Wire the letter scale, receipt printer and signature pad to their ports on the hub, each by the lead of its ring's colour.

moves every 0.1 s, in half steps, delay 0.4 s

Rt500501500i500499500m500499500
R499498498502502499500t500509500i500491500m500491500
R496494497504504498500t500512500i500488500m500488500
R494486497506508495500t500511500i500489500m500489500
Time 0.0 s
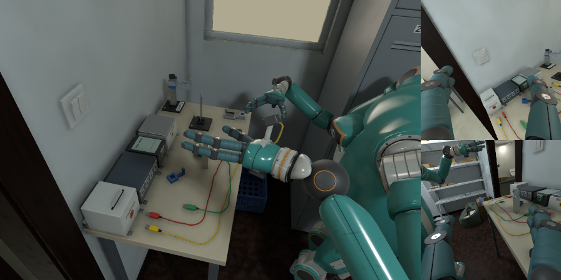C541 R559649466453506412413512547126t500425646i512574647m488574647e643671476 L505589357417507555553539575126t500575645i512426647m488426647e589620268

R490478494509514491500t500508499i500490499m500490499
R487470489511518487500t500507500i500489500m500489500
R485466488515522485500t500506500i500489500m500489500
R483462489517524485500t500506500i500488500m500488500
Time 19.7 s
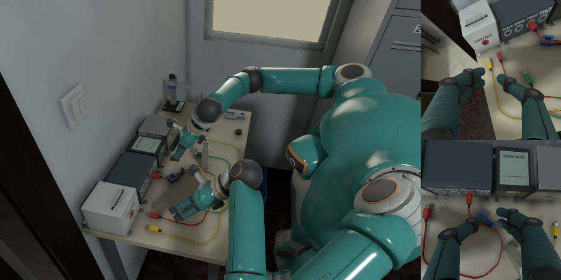C541 R478659414455589513515493599020t500481646i512517646m488519647e542617470 L487655356434574512547528584020t500519646i512482647m488482647e528629277

R531508551487524480500e522502534
R533510550489522479500
R533510550489522479500
R534516548487522480500
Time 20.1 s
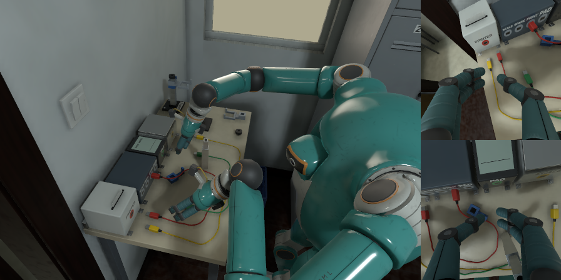C541 R482659423470595506530504595020t500481646i512517646m488518647e546620477 L487655356434574512547528584020t500519646i512482647m488482647e528629277

R536522542491520482500
R536530535493516486500
R530530523495510491500
R520522512497504495500
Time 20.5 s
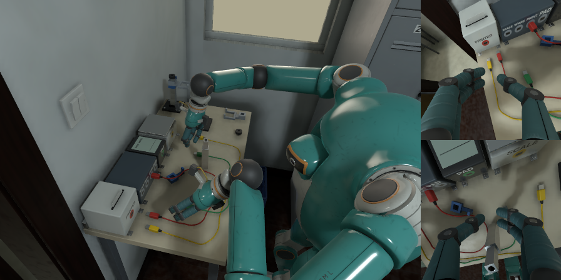C541 R490661434485599500547507588020t500481646i512517646m488518647e551621484 L487655356434574512547528584020t500519646i512482647m488482647e528629277

R509510504
hold
hold
R499512498t500497500i500504500m500503500
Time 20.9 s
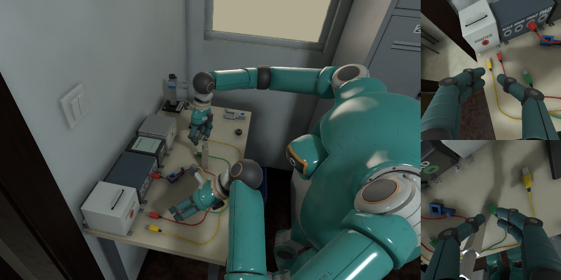C541 R497667441496600495558506581020t500481646i512517646m488518647e557625490 L487655356434574512547528584020t500519646i512482647m488482647e528629277

R500526496
R503538492498498501500m500502500
R504544491
R505542493
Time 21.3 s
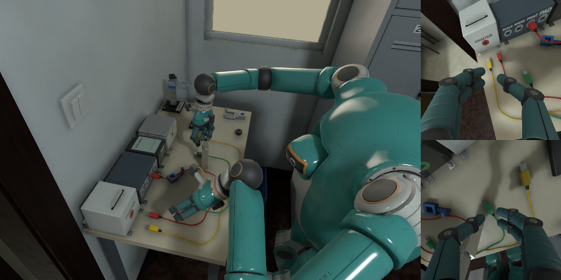C541 R498668442497600495559506581020t500481646i512517646m488518647e558626491 L487655356434574512547528584020t500519646i512482647m488482647e528629277

R504532495
R504524498
R502518499
R500510500
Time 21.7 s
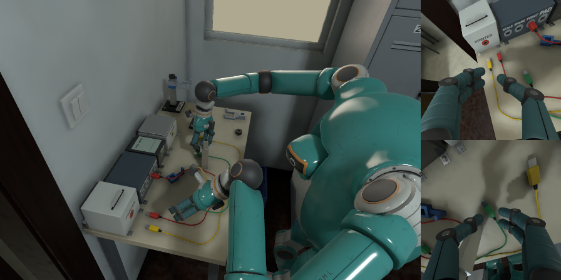C541 R499676440496600494558507581026t500478646i512521646m488521647e559630490 L487655356434574512547528584020t500519646i512482647m488482647e528629277

hold
hold
R500502500
R500506500
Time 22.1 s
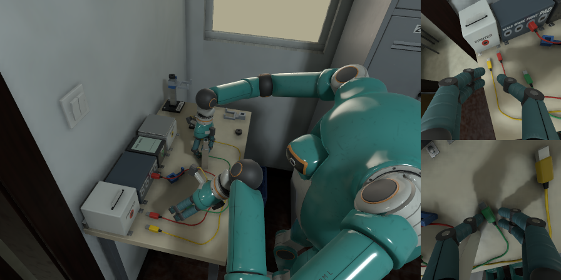C541 R499681440496600494558507581026t500478646i512521646m488521647e560633489 L487655356434574512547528584020t500519646i512482647m488482647e528629277

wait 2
Ri500500501m500501501
hold
Ri500501501
hold
Rt500504500i500497501m500497501
R500502500t500505500i500496500m500496500
R500500500t500505500i500495500m500495500
Rt500505500i500494500m500494500
Rt500505500i500495500m500495500
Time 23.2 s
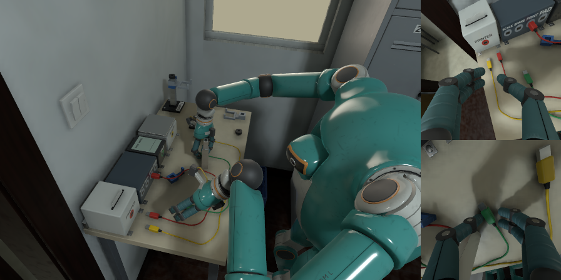C541 R499682440496600494558507581025t500478646i512521646m488520646e560633489 L487655356434574512547528584020t500519646i512482647m488482647e528629277

Rt500505500i500495500m500495500
Rt500500499i500495500m500500499
Rt500499499i500495500
Rt500508497i500496498m500494498
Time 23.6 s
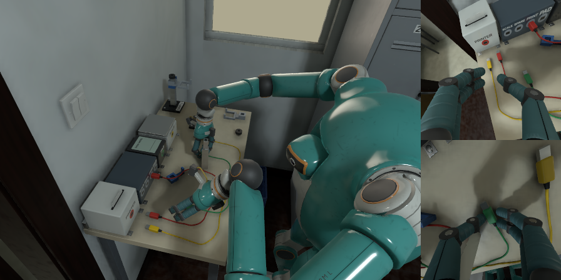C541 R499682440496600494558507581015t500484646i512515647m488516647e560633489 L487655356434574512547528584020t500519646i512482647m488482647e528629277

Rt500522491i500487494m500483494
Rt500528486i500483491m500479491
Rt500525487i500482491
hold
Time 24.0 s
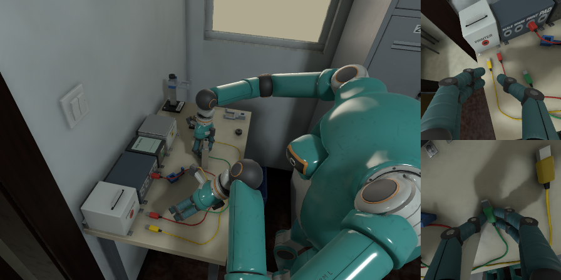C541 R499682440496600494558507581013t500484646i512512647m488516647e560633489 L487655356434574512547528584020t500519646i512482647m488482647e528629277

hold
hold
hold
R496490502
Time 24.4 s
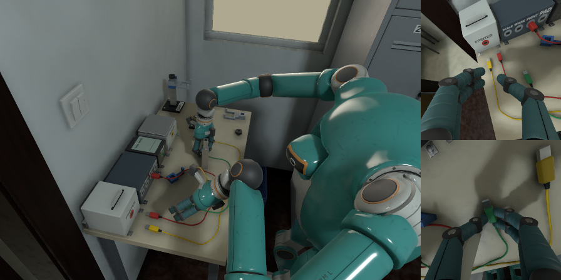C541 R499682440496600494558507581008t500488645i512512647m488514646e560633489 L487655356434574512547528584020t500519646i512482647m488482647e528629277

R490478503
R473470505501500502500
R456468503505500504500e472470485
R443472494508500507500
R434476482511500512500
R438486467515502515500
